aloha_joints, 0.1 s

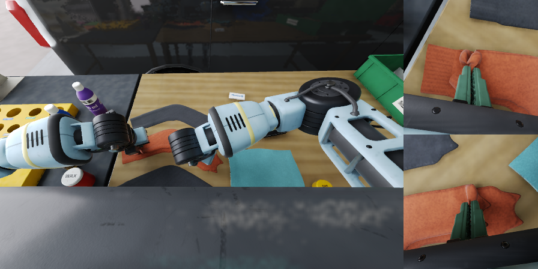R joints 102 6 -105 110 -123 97 137, 396 -6 28, 37 -21 -91, -49 -87 0, 4. L joints 79 54 -78 129 -135 90 93, 423 242 28, 32 11 -94, 34 -94 1, 3. Torso joints 440. Base. Head 0 58. Camera 164 0 518, 53 0 -85, 0 -100 0
[1.382, 0.944, -1.367, 2.244, -2.351, 1.571, 1.617, 0.03, 1.783, 0.102, -1.840, 1.919, -2.142, 1.690, 2.390, 0.03, 0.440, 0.000, 0.000, 0.000, 0.002, 1.010]

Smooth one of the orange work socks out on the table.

[1.381, 0.952, -1.366, 2.248, -2.350, 1.568, 1.615, 0.14, 1.784, 0.105, -1.840, 1.925, -2.143, 1.693, 2.393, 0.14, 0.440, 0.000, 0.000, 0.000, 0.002, 1.009]
